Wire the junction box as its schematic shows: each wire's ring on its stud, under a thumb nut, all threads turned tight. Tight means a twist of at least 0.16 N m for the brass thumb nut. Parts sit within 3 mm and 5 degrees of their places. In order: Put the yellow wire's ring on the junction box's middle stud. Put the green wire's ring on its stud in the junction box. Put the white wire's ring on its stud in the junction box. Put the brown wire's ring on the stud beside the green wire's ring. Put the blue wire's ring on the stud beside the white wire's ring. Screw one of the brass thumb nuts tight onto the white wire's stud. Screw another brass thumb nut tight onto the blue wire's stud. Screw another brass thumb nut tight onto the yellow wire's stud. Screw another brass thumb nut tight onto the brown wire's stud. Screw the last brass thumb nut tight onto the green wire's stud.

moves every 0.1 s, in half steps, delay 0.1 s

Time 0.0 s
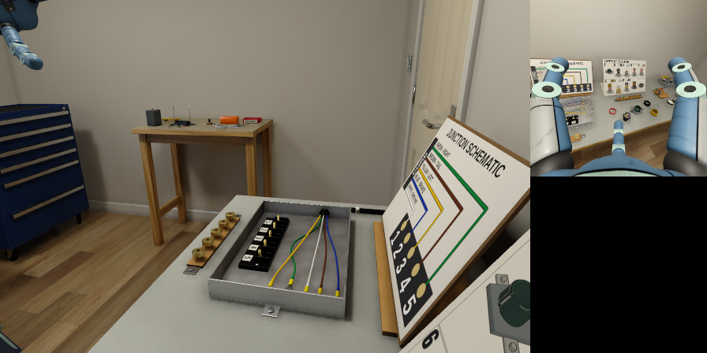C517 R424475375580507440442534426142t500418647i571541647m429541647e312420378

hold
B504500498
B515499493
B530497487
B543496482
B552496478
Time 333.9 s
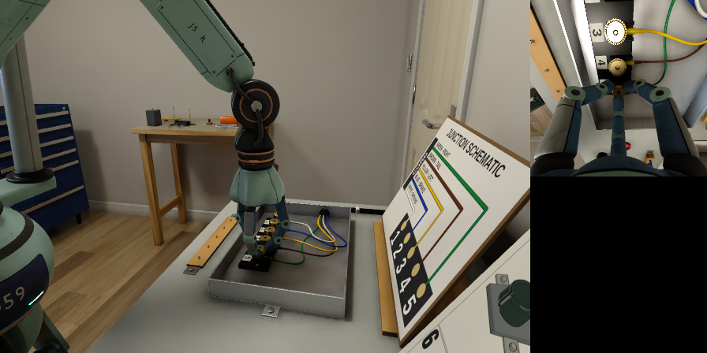C517 R495575384500600500558500418017t500484647i514509647m486508647e436448379

R499500502500612500500
R499498502500612500500
R500498500500612500500
R500500500500612500500
R498500499500610500500
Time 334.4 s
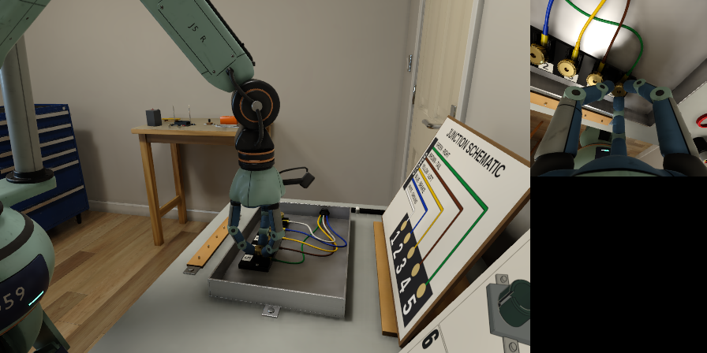C517 R495575384500600500459500409017t500484647i514509647m486508647e436448379

R498500499500610500500
R499500502500604500500
R499498502500566500500
R499498502500524500500
R499500502500504500500
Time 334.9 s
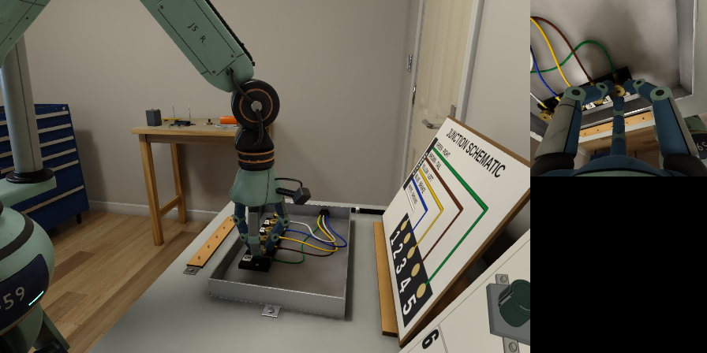C517 R495575384500600500406500467017t500484647i515508647m486508647e436448379

hold
Rt500507496i489496495m510493494
Rt500502499i496499499m503498499
Rt500499500i501501500m499501500
Rt500497500i503502500m497502500
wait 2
R500498500500492500500
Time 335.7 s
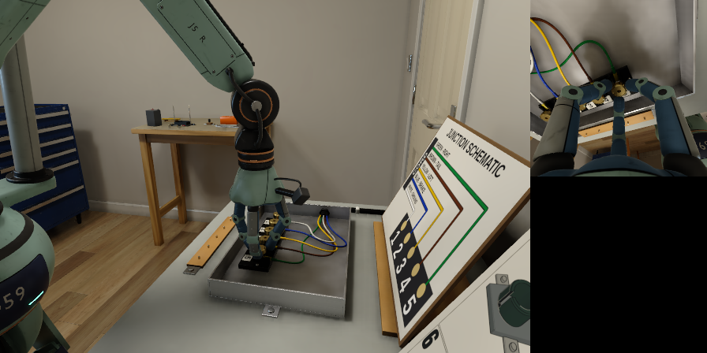C517 R495575384500600500406500467023t500480647i518510647m484510647e436448379

R501494498500454500500i499500500m499500500
R501490498500412500500
R500492500500390500500
R498498499500386500500
R498502499500386500500
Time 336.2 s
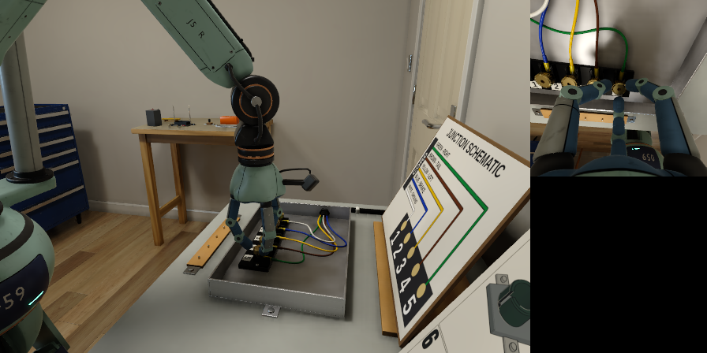C517 R495573384500600500445500416024t500480647i517510647m483510647e436447379

R500500500500386500500
R500500500500388500500
R500500500498388499500
R500500500498386499500
R500500500500388500500
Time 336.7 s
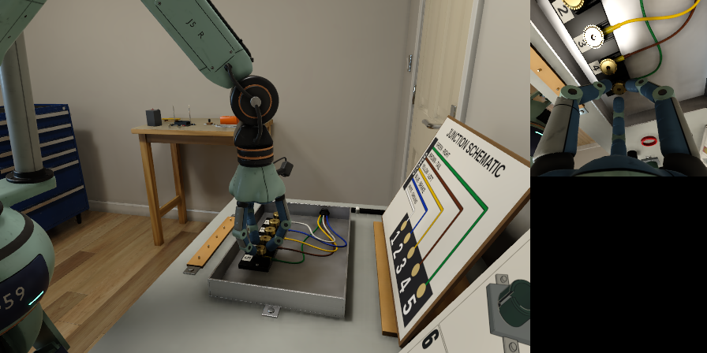C517 R495573384500600499546500411024t500480647i517510647m483510647e436447379

R500500500500386500500
R500500500500388500500
R500500500500386500500
R500502500500384500500
R500506500498388499500
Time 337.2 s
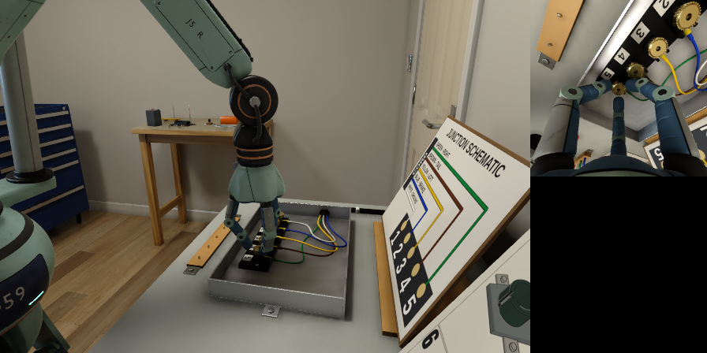C517 R495573384500600500600500497024t500480647i517510647m483510647e435447379

R500510500498394499500
R500508500499432502500
R500504500499474502500i502500500
R502500501500496500500
hold
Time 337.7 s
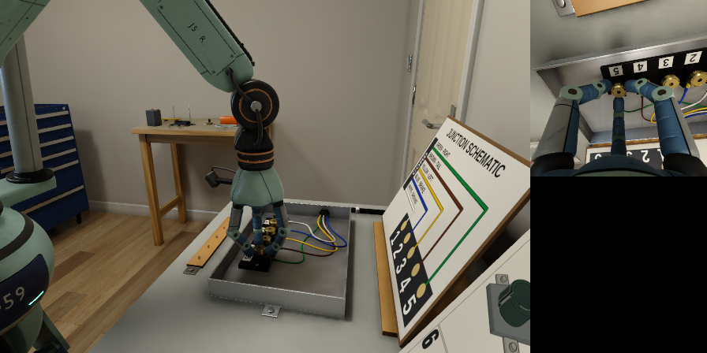C517 R495575384500600500583500556023t500480647i516509646m483510647e436448379

Rt500505500i497498501m505497500
R500500500
Rt500505500i496498500
Rt500502499i498499499m503498499
Rt500506497i492496496m508495496
Rt500511495i487493493m514492492
R500500500500506500500t500514494i484491491m517490490
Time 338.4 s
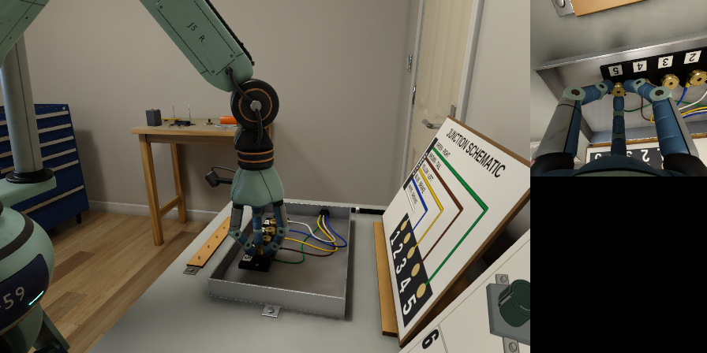C517 R495575384500600500583500555018t500483647i514508647m485509647e436448379

R500500500500542500500t500511495i487493493m514492492
R499500502500578500500t500509496i489494494m512493494
R499500502500594500500m511493494
R500500500500598500500m511492494
R500500500500600500500i488497495m510490494
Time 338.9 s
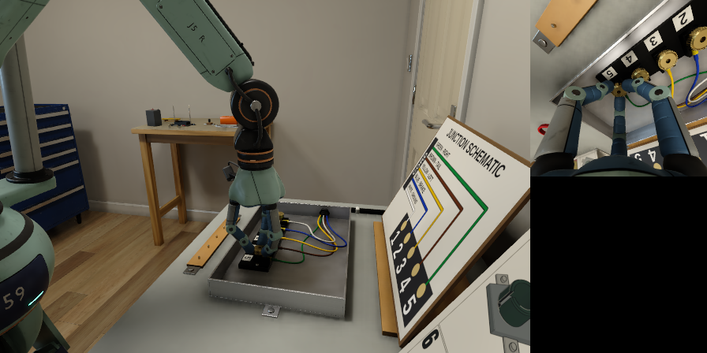C517 R495575384500600500600500502017t500484647i515505646m487511647e436448379

R500500500500598500500i487499495
R500500500500598500500i486498494m510488493
R500500500501600498500t500510495i485497493m512488492
R500500500501600498500t500511494i484496492m513487491
R498500499502592501500t500512494i483495491m514487490
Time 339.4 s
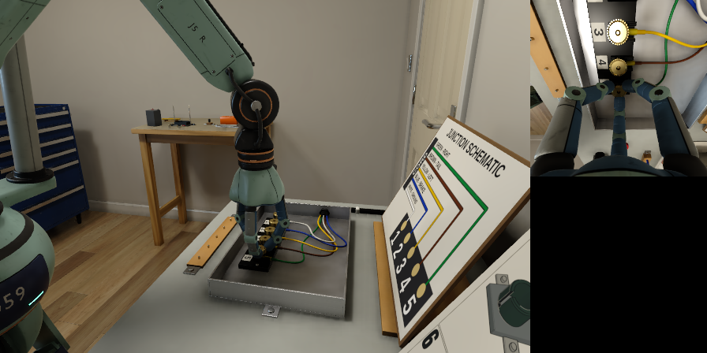C517 R495575384500600500561500421016t500484647i514506646m486510647e436448379

R498500499502556501500m514486490
R498500499500520500500
hold
R498498499500500500500i483496492
Rt500509496i487496494m511490494
Rt500503499i495499498m504496498
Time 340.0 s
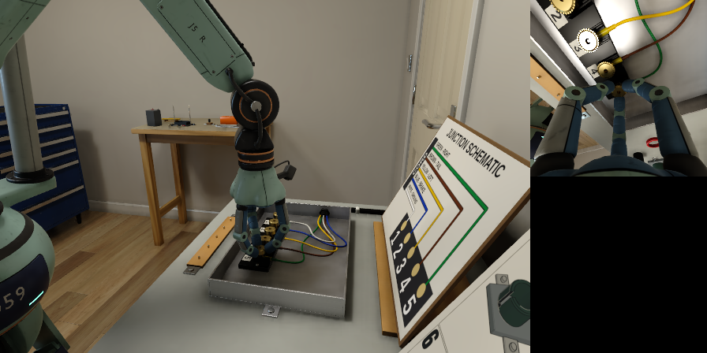C517 R495575384500600500530500405016t500484646i514506646m486510647e436448379

Rt500499500i501501500m499500500
R498500499t500497500i503502500m497501500
hold
hold
Rm499501500
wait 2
R500494500t500499500i500501500m500499500
R500488500500498500500i500502500
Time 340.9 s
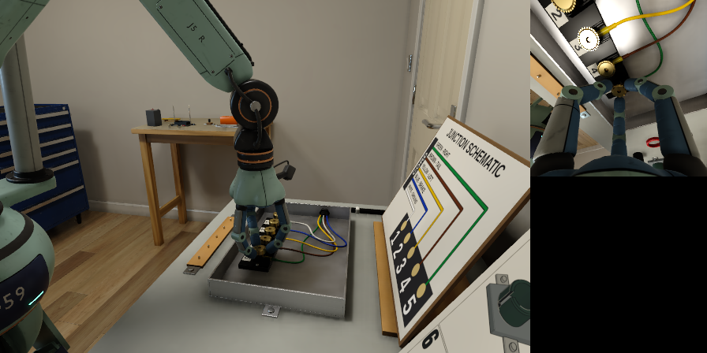C517 R495575384500600500531500405023t500481647i518508647m483511647e436448379

R503484499500492500500
R505486498499480497500m499499500
R516490493498452495500
R524496488494424493500
R525500486494420493500
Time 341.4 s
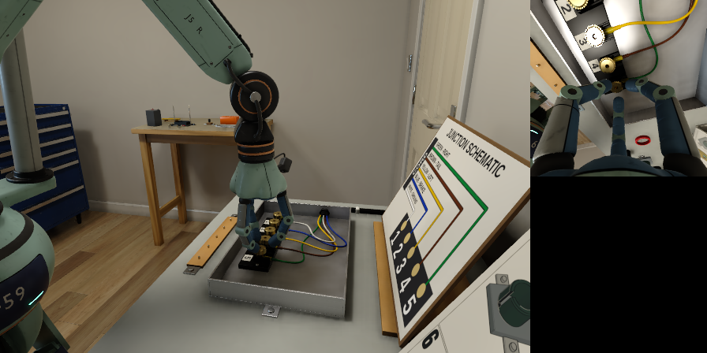C517 R496572383502600500548499412024t500480647i518510647m482510647e435446378

R522500489494428493500
R519500490494434493500
R520500489491434494500
R522502487490426494500
R522506487489424495500
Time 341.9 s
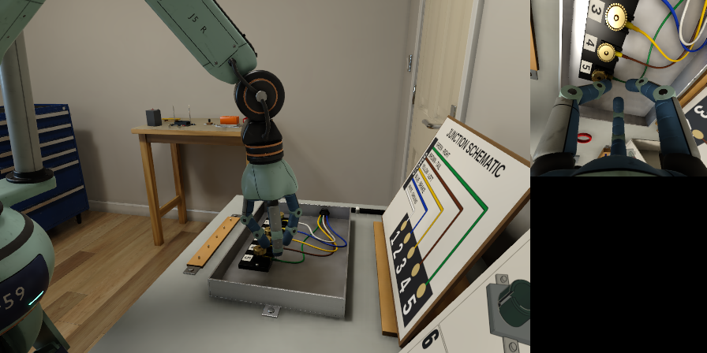C517 R503571380509600497592491463024t500480647i518510647m482510647e436447377

R516514492491446496500
R508522497494472498500
R503524499
R502522501
R501514503
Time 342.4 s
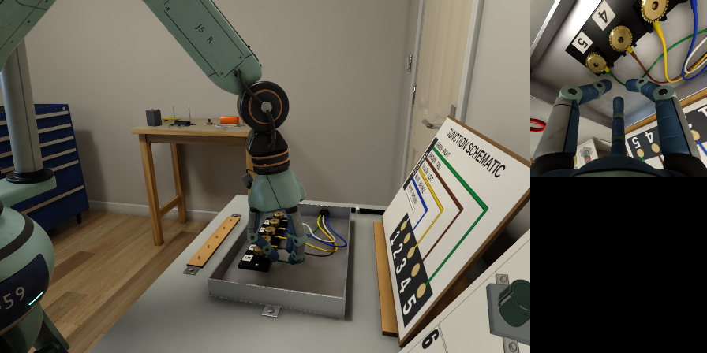C517 R506576378513599496599487504024t500480647i518510647m482510647e438450377

R502506505
R501502507
R503500510
R503500510
R501500507
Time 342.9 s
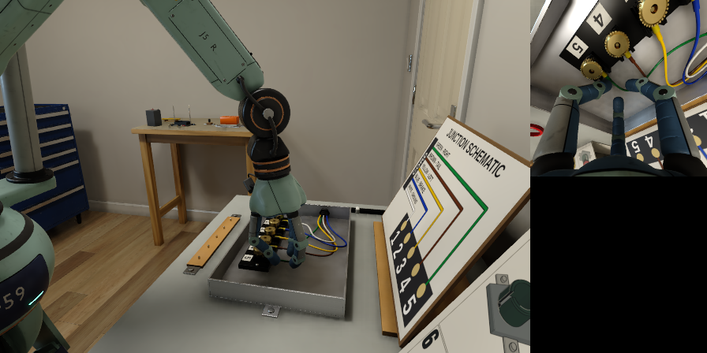C517 R507578380513599496599487503024t500480647i518510647m482510647e440451378

hold
hold
R499496497
R499490493
R497480492
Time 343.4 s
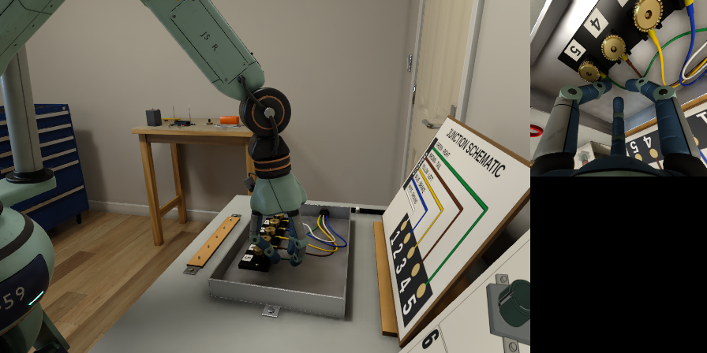C517 R507577380513599496599487504024t500480647i518510647m482510647e440451378

R498476495
R499482497
hold
hold
hold
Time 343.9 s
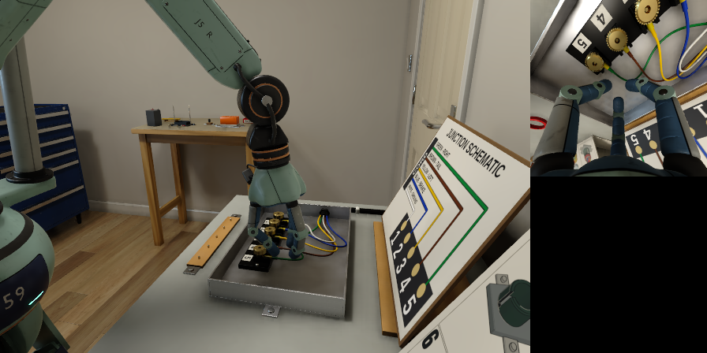C517 R507573379513599496599487504024t500480647i518510647m482510647e437449378

R499496502
R494492504502502501500
R479492509504506506500
R464494514506510513500
R456496519505510515500
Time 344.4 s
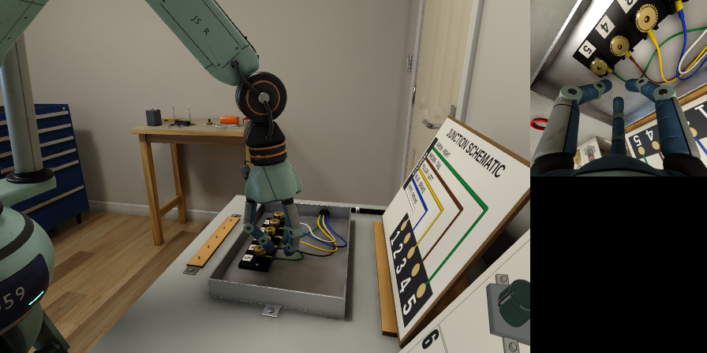C517 R504572380510599497599490500024t500480647i518510647m482510647e436448378

R453500520505510515500
R466504514504508512500
R484506507501506507500
R495512502501502503500
R497514501
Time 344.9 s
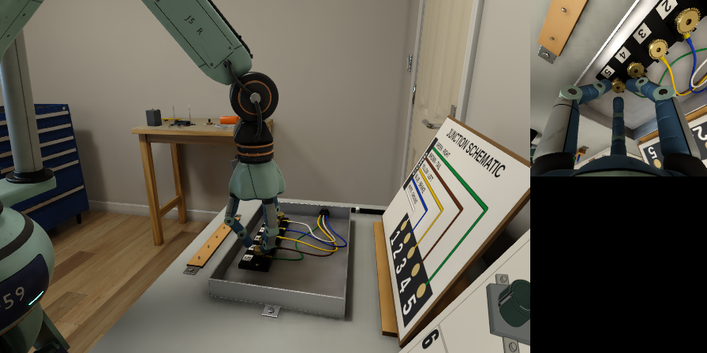C517 R495572384500600500600500493024t500480647i518510647m482510647e435446379

R500512500
R500508500t500505500i496498500m505497500
R501504498
R502502496500506500500t500505500i496498500m503499499
R500502496500536500500t500502499i497498499m505498498
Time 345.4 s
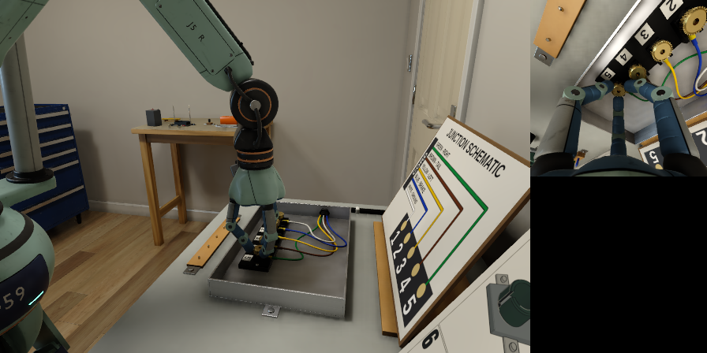C517 R495575384500600500600500493019t500483647i516509647m484509648e436448379

R499502497500570500500t500508496i489494494m511494494
R499502497500586500500t500514493i482491489m517489490
R498500499500588500500t500515492i479490487m518488489
R498500499502588501500i479491488m516489490
R498500499502588501500m516490490
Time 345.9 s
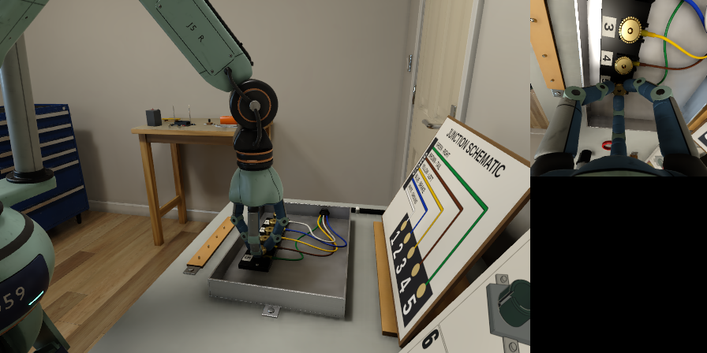C517 R495575384500600500574500433016t500485646i516507646m487507646e436448378

R498500499500590500500t500513494i481493490m514491492
R497500501500588500500t500514493i479492489m515490491
R497500501500588500500i479492488
R498500499500588500500
R497500501500588500500
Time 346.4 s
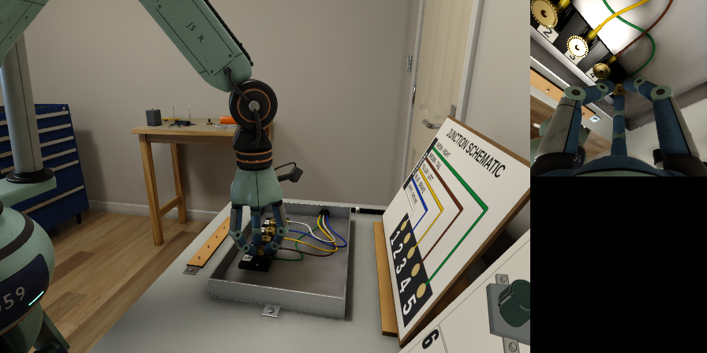C517 R494575384500600500500500400016t500484646i517507646m488508646e436447379

R499500502500588500500
R500500500500588500500t501514493i477494488m512488492
R500500500500584500500t501514493i476496488
R498500499502552501500t501514492i474498487m510484491
Rt501514493i475501489m510482491
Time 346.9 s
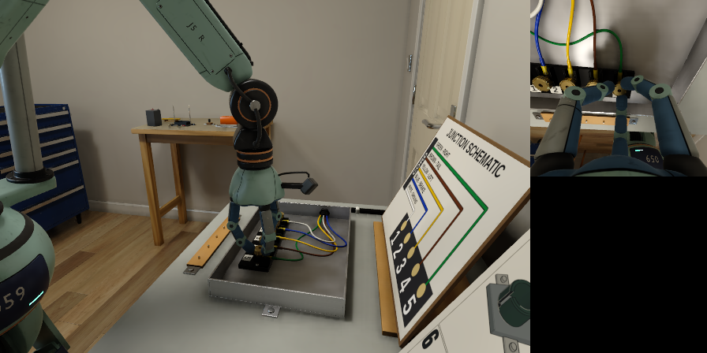C517 R495575384500600500431500428016t500485646i517502645m491512646e436447379

R496502500500504500500t501514493i475502489m509481491
Rt501514493i475503489m509480490
R495506502499500502500t500507497i487498495m511490493
hold
Rt500506497i487497494m511491493
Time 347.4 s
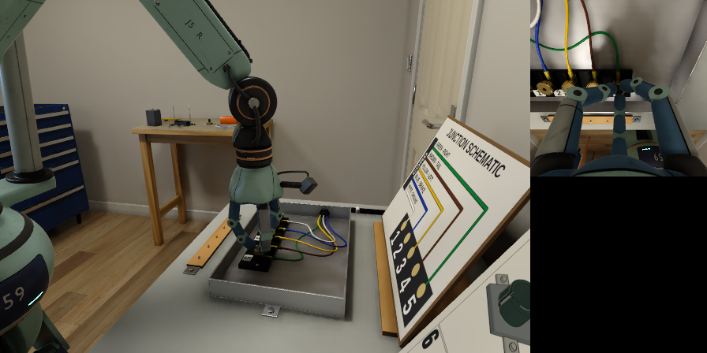C517 R495574384501600500428500431009t500489644i514503645m490508645e436447379

Rt500503498i491499496m507494495
Rt500496501i499503500m498498499
Rt500491502i504506502m493502501
Rt500490503i505507502m491502502
Rt500489504i506508503m491503503
Ri505508503m496502501
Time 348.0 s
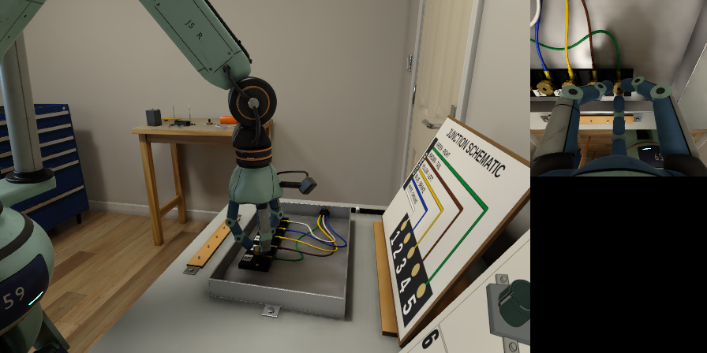C517 R494574384501600500428500431020t500481646i516503644m484509646e435447379

Rt500499500i505509504m499501500
Rt500502499i505510504
Ri500504501
Ri498499499
hold
R500494500i498497499
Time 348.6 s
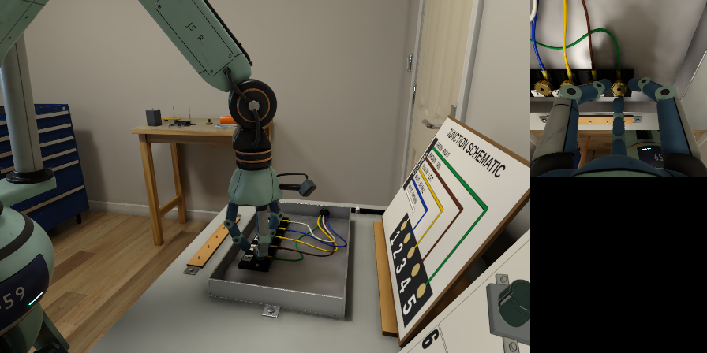C517 R494575384500600500428500431027t500479646i519512647m482511647e436447379

R500488500t500493500i504502500m495503500
R499478502t500481500i515508500m484509500
R497466501501498498500t500474500i523513500m477513500
R493454501500494496500t500479500
R486446503500490494500t500489500
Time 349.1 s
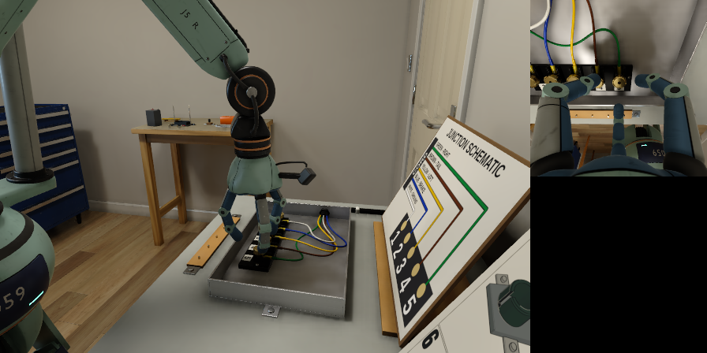C517 R494569384501600500429501430065t500458647i534520647m465520647e433445379

R478440506500484489500
R473438508500478485500
R466438510499474482500
R461438510499472480500
R461438510498472480500
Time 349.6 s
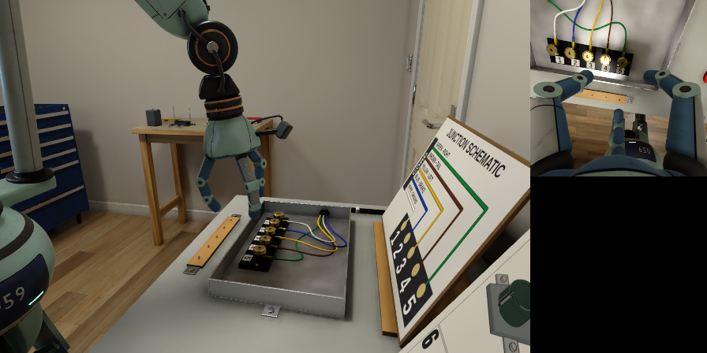C517 R487553386514599501444509418080t500452647i542524647m458524646e417432378

R462440508495472481500
R463442511495472481500
R463444511495474481500
R464452509493474480500
R464460509493476480500
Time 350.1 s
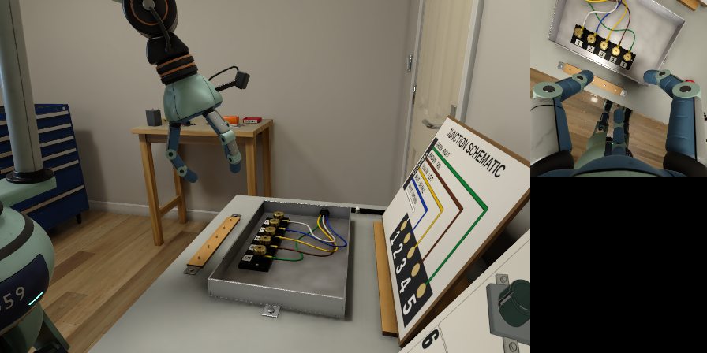C517 R478536389533594503469514406080t500452647i542524647m458524646e393422377

R468472509494478483500
R476484505494484487500
R486494503495490491500
R492498503496494494500
R497502503499496497500
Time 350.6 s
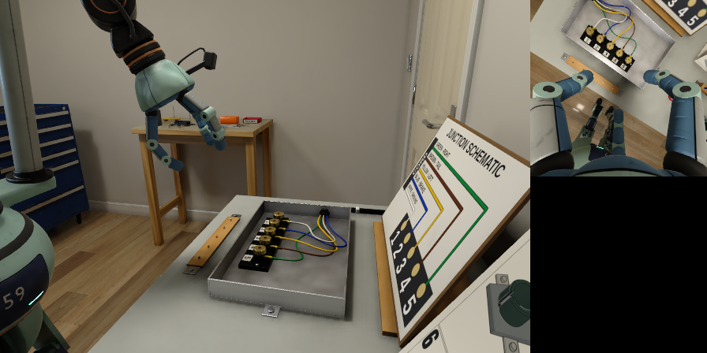C517 R471531391545589504486511402080t500452647i542524647m458524646e378419375

hold
hold
hold
hold
hold
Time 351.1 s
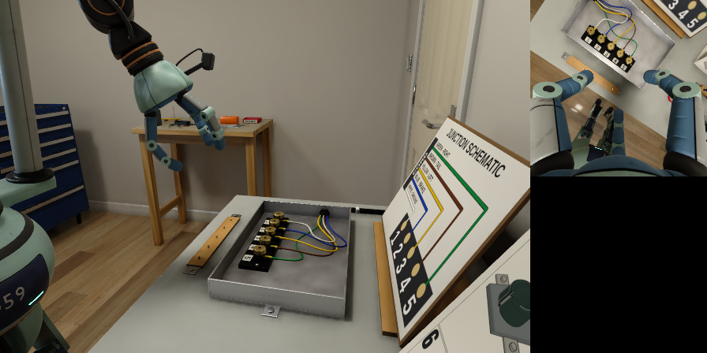C517 R471531391545589505487511401080t500452647i542524647m458524646e377419375

hold
hold
hold
hold
hold
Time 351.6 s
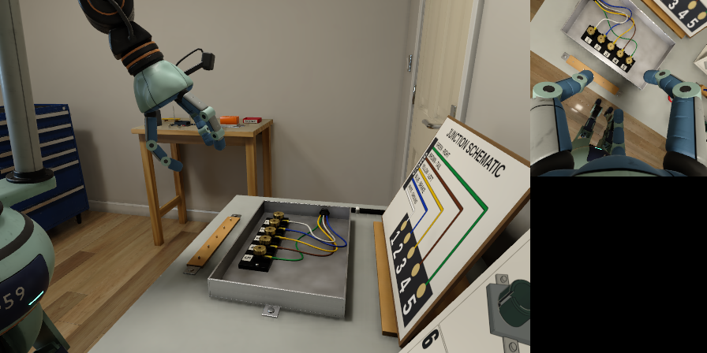C517 R471531391545589505487511401080t500452647i542524647m458524646e377419375

done
